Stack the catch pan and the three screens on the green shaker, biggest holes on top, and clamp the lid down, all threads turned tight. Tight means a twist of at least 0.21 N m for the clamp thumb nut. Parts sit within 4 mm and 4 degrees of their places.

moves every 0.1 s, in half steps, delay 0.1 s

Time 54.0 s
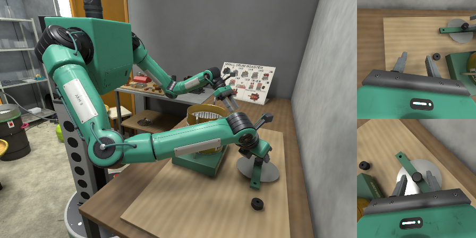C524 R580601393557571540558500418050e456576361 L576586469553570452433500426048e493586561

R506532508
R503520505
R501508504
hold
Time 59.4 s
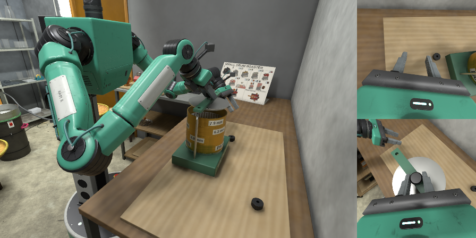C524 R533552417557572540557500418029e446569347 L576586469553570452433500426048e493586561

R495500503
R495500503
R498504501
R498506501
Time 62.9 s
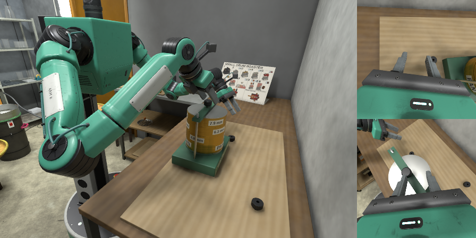C524 R532551404552576540562499421048e441565341 L576587462553574458439500421048e495586554

R533534410484476520500 L504508485515454527500e560440457
R539552418479474521500 L504506487513448533500e567426455
R540562426475472520500 L498508487512446537500e561424449
R539566430474472519500 L492510485508446538500e552428444
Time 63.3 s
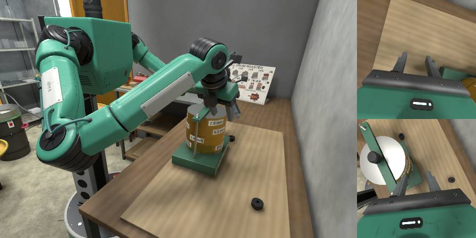C524 R540560384532587537575500434048e444558338 L577589458545588485470499405048e507575544

R539568430472472519500 L487508482503444538500e543428444
R539572432472472517500 L481510474501442540500e536432442
R540574433471472514500 L474514467497444539500e526444441
R542574435471474512500 L469522462492450533500e507476442
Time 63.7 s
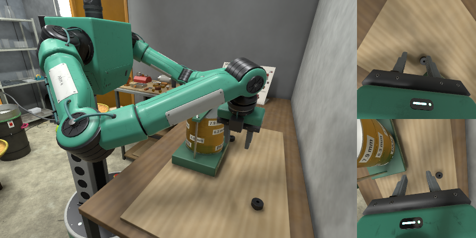C524 R550578367511597521589500455048e456552342 L574593452516599502518499402048e517557529

R541572437472476511500 L469532458492458527500e490500443
R540572441475478507500 L471538464492472519500
R538572447480482505500 L481536478495486509500
R529562458483488501500 L492526493
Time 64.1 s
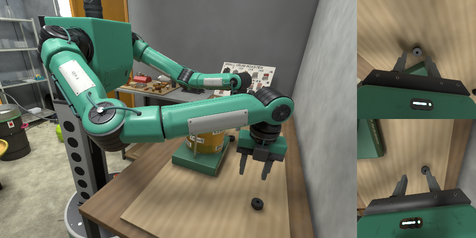C524 R559593354502600507595501469048e463549347 L568600444501600500539499408048e516558521

R517548476487492500500
R507528490 L497500503500500500500
R502510499
hold
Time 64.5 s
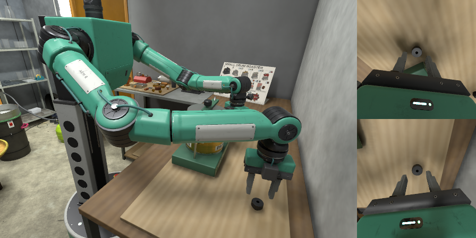C524 R562602349500600500596500473048e468549352 L568602444500600500540500409048e515560520

R499498504 L499496502
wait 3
R499496504
L499498504
hold
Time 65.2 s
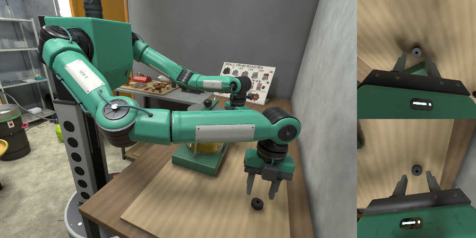C524 R563602349501600500596499473048e468549352 L568602444500600500540500408048e515560520

hold
R497496503
R497498503
R497506503 L496508501
R498518501 L494520498
R499532502 L494536498
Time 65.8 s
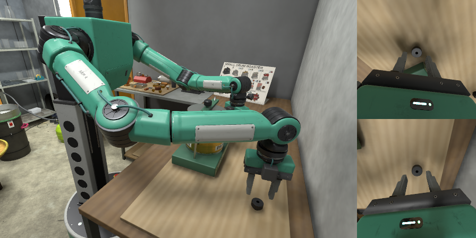C524 R563603349501600500596499473048e468549352 L568603444500600500540500408048e515560520

R498542501 L494546500
R497538503 L496542501500498500500
R497526503 L498530501
R499512504 L498514501
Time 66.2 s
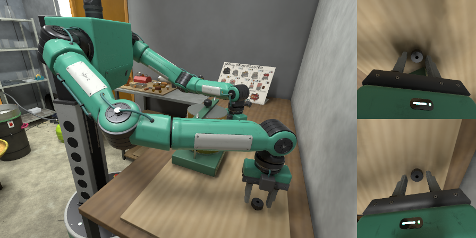C524 R563611349501600500596500473048e468552354 L567612443500600500541500409048e513563519

hold
hold
R498496501
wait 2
R498496501
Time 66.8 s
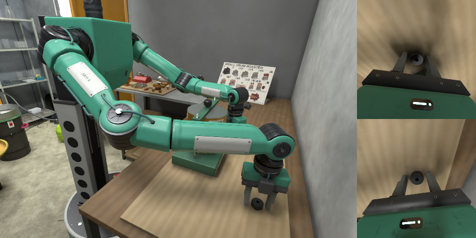C524 R563613349501600500596499473048e469552354 L567614443500600500541500409048e512564519

hold
R498496501
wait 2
R497496503500498500460 L499498502500500500460
R497496503500498500460 L499498502500500500460
R498498501500500500460 L498498501500500500462
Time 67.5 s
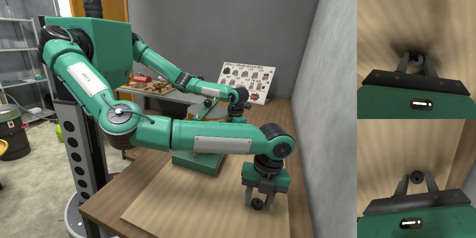C524 R563613349501600500597499474032e468552354 L567614443500600500541500409031e512564519

R498498501500500500490
R499490504498500499490 L497490503
R499474504498500499490 L499478504
R494450507500494500500 L499458504
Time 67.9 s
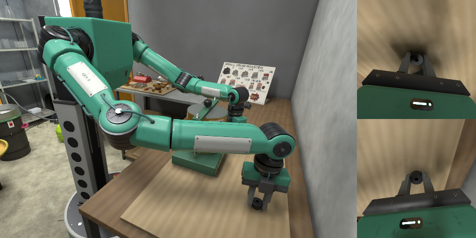C524 R563611349501600500597499474029e468552354 L567612443500600500541500409031e513563519

R488424513500482500500e498484487 L498436501498494499500
R479406521500466500500 L498416501498488499500
R470402533502448501500 L497404503499480502500
R462406543501434502500 L497398503499472502500e523448498
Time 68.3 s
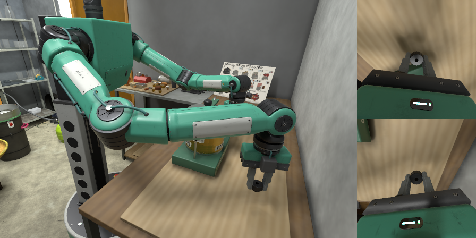C524 R560595352501600500600499493029e466549350 L567598443500600499547499412031e515560520

R454412551499424502500 L496400501500466500500e530434503
R448418558500416500500 L490400497500462500500e534422506
R445422561502412501500e483464472 L481402492500460500500e531416507
R442422562501410502500e484440468 L472402490500458500500e526414505
